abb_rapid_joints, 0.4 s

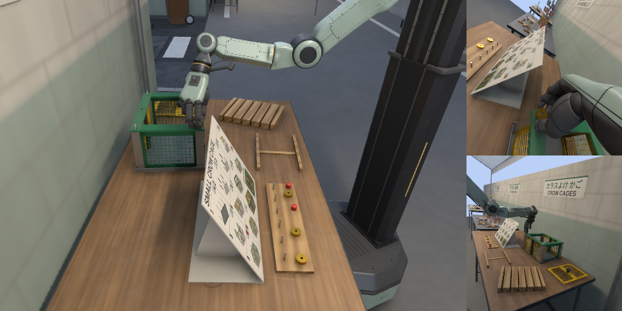R joints 23 40 58 35 -85 -69, 733 -142 197, 0 0 -100, 67 74 0, 23, tips 19 33 149, 31 76 151, 8 74 150, -13 52 67. Torso joints 744. Base. Camera 1057 838 737, -35 -76 -55, -91 41 3
MoveAbsJ [22.8,40.3,58.4,34.6,-85.5,-69.1], vmax, fine, tool0;
g_MoveTo 23.1;
Set_thumb [19.2,32.8,148.9];
Set_index [31.4,76.3,150.8];
Set_middle [7.9,73.7,149.7];
Set_ring [-13.4,52.2,67.2];
Set_torso [743.7];
Set_base [0.0,0.0,0.0];

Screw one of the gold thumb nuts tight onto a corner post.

MoveAbsJ [23.2,39.6,58.8,36.7,-84.8,-69.7], vmax, fine, tool0;
g_MoveTo 41.2;
Set_thumb [19.2,24.7,148.5];
Set_index [30.2,84.7,149.8];
Set_middle [7.9,85.5,149.8];
Set_ring [-13.4,51.2,73.4];
